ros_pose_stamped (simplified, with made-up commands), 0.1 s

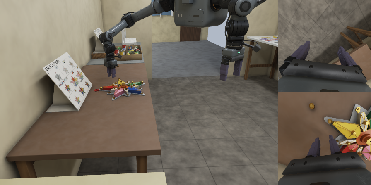R 458 -405 69, 1 -1 -100, -26 96 -1, 32. L 300 450 244, 0 0 -100, 100 0 0, 94. Base. Camera 1136 923 545, -53 -75 -39, -81 58 -4
right_pose: {position: {x: 0.4581, y: -0.4047, z: 0.0691}, orientation: {x: -0.133, y: 0.991, z: -0.003, w: 0.002}}
right_gripper: {position: 0.0322}
left_pose: {position: {x: 0.3000, y: 0.4502, z: 0.2443}, orientation: {x: 0.707, y: 0.707, z: 0.001, w: 0.001}}
left_gripper: {position: 0.0940}
base: {forward: 0.0000, left: 0.0000, turn_left: 0.000}

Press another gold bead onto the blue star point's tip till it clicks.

right_pose: {position: {x: 0.4093, y: -0.4297, z: 0.0657}, orientation: {x: -0.299, y: 0.954, z: 0.000, w: -0.001}}
left_pose: {position: {x: 0.3001, y: 0.4501, z: 0.2442}, orientation: {x: 0.707, y: 0.707, z: 0.001, w: 0.001}}
base: {forward: 0.0001, left: 0.0001, turn_left: 0.000}
